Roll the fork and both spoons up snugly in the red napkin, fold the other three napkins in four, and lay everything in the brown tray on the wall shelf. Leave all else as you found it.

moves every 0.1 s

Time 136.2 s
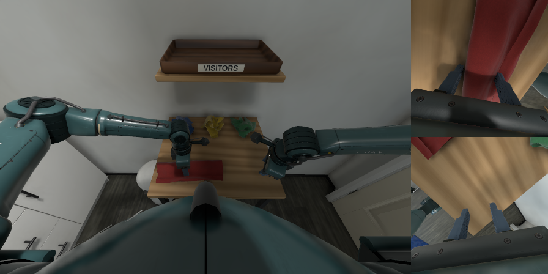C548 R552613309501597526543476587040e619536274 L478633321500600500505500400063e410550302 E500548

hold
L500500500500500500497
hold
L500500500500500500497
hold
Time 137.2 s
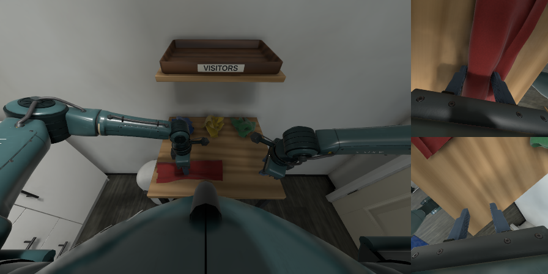C548 R552613309501597526543476587040e619536274 L478633321500600500505500400049e410550302 E500548

hold
L500500500500500500497
hold
L500500500500500500497
hold
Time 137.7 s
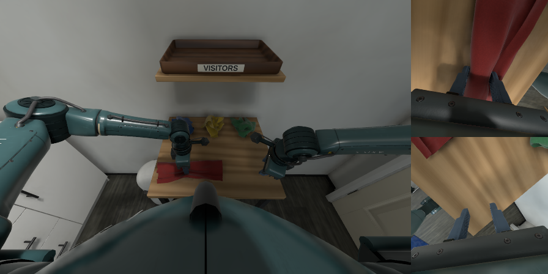C548 R552613309501597526543476587040e619536274 L478633321500600500505500400040e410550302 E500548

L500500500500500500497
hold
L500500500500500500497
hold
L500500501500500500497
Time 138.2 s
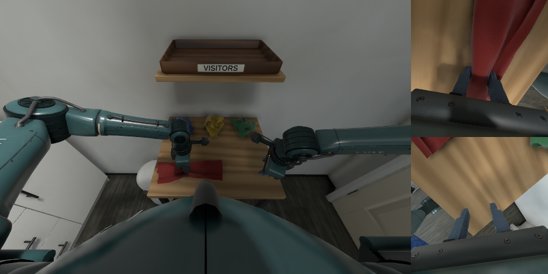C548 R552613309501597526543476587040e619536274 L478633321500600500505500400034e410550302 E500548

hold
L500500500500500500497
hold
L500500500500500500497
hold
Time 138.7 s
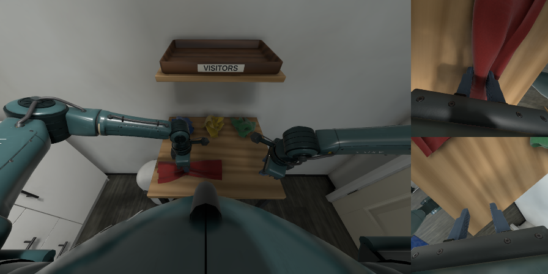C548 R552613309501597526543476587040e619536274 L478633321500600500505500400025e410550303 E500548

L500500500500500500497
hold
L500500500500500500497
hold
L500500500500500500497
